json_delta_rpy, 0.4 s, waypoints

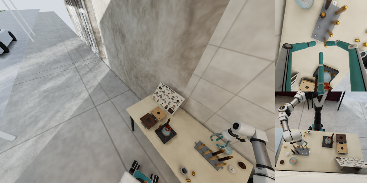R 628 -439 248, 1 1 -100, -86 51 0, 35, tips 0 -24 200, 20 12 199, -21 12 199. Base. Camera 60 30 1150, 60 36 -71, 50 -87 -1

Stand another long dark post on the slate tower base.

{"arm": {"position": {"x": -9.5, "y": -93.1, "z": -21.3}, "rotation": {"roll": -0.6, "pitch": 0.3, "yaw": 0.0}, "thumb": {"thumb_x": 0.0, "thumb_y": 0.1, "thumb_z": 0.0}, "index": {"index_x": 0.0, "index_y": 0.1, "index_z": -0.1}, "middle": {"middle_x": 0.0, "middle_y": 0.1, "middle_z": -0.1}}, "base": {"forward": 0.0, "left": 0.1, "turn_left": 0.0}}
